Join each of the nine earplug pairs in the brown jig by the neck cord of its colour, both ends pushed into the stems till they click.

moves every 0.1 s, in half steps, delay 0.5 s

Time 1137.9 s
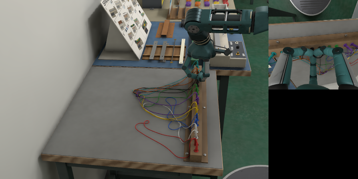C533 R551664506489599489433484428000t500492635i508505635m492504635e607592479

R502516498
R504516497
hold
hold
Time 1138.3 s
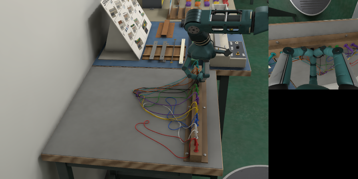C533 R551664506489599489433484428000t500493635i508505635m492504635e607592479

R502514498
hold
hold
R502508498t500510493i485492489m514492489
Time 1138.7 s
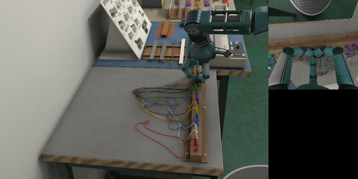C533 R551665506489599489433484428000t500493635i508505635m492504634e607592479

R502502500t500503498i495497497m505497497
Rt500499500i499500500m501500500
R500500500502500498500t500498500i501500500m499500500
R502496500507500493500t500498500i501501500m499501500
